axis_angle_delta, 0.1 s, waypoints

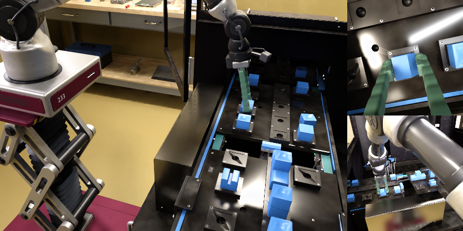R 686 199 205, 25 -1 -97, -1 -100 1, 36. Camera 714 -659 706, -26 79 -55, 95 31 0

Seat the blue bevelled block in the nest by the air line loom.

position: 0.0 0.0 -0.1; gripper: 6.3
